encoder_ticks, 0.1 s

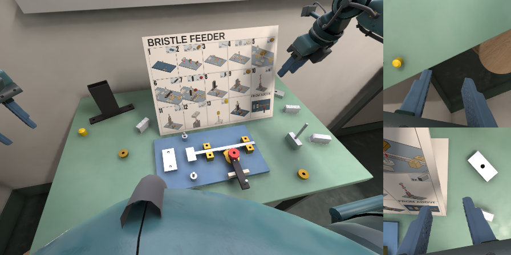R joints 87 72 -76 93 -92 82 6, 511 -417 968, 31 8 -95, 25 -97 0, 40. L joints 104 67 -90 114 -80 99 -82, 399 300 983, 0 0 -100, -76 64 0, 40. Torso joints 334. Base. Head -12 50. Camera 105 -16 1257, 63 -13 -77, -21 -98 0
3036,2869,1184,3104,999,2986,2118,40,3228,2809,1019,3346,1137,3172,1113,40,334,0,0,2048,1911,2616

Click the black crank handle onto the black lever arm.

2993,2864,1186,3015,984,2869,2062,40,3227,2808,1019,3345,1136,3173,1113,40,334,0,0,2048,1911,2616
